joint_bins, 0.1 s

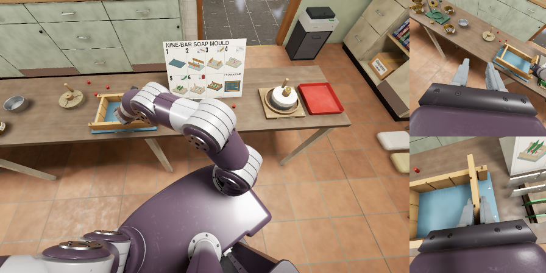R joints -26 36 52 52 -77 38 -60, 609 -70 100, 63 -36 -69, -51 -86 -1, 15. L joints 50 -16 38 99 -110 -45 -102, 437 405 390, 82 -6 -57, -9 -100 -1, 39. Torso joints 716. Base. Camera -4 -34 773, 39 -26 -88, -56 -83 0

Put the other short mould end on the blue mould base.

129 127 129 128 127 127 129 0 128 128 128 128 128 128 128 107 128 128 128 128
